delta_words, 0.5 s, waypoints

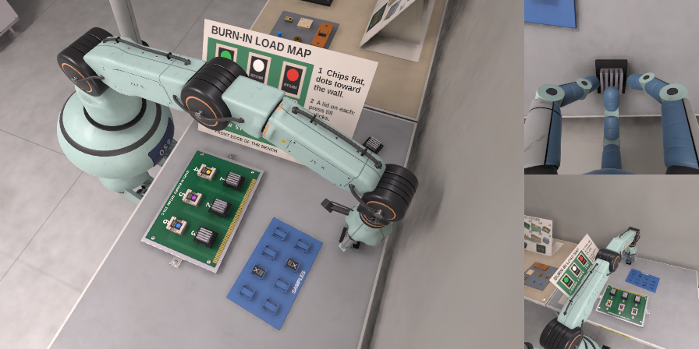R 196 765 240, 1 100 1, 80 -1 60, 27, tips 0 -26 148, 26 15 148, 8 -4 131. Camera 790, -3 88 47, 100 4 0

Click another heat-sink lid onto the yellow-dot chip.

R close 9t500505499i493495499m500500500
